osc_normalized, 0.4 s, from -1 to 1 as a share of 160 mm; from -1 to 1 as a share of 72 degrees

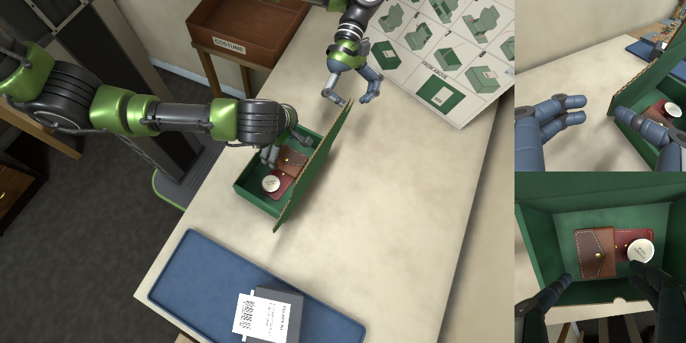R 490 14 88, 3 0 -100, -8 -100 0, 81, tips 0 -50 145, 12 49 147, -12 48 147. L 617 160 167, 59 -59 -56, -71 -71 0, 34, tips 0 26 129, 12 -25 130, -12 -25 130. Base. Camera 628 -262 706, -25 28 -93, 87 48 -9

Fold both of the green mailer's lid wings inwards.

[-0.048, -0.289, 0.207, -0.008, -0.065, 0.001, -0.30, 0.000, 0.000, 0.000, 0.000, 0.000, 0.000, 0.000, 0.000, 0.000, -0.003, -0.003, 0.002, 0.000, 0.000, 0.000, 0.46, 0.000, 0.000, 0.000, 0.000, 0.000, 0.000, 0.000, 0.000, 0.000, 0.000, 0.000, 0.000]
